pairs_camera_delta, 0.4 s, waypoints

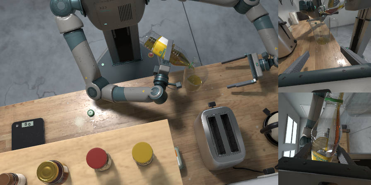R 145 -221 1366, 23 -90 38, -7 37 93, 84. L 452 -95 1450, -90 24 37, -10 -93 34, 128. Camera 1409, -6 -34 -94

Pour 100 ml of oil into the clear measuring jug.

R: position x=+0 y=-1 z=-5 rotation rx=+0.6 ry=-1.2 rz=+0.4 grip=-9 | L: position x=+0 y=+0 z=+0
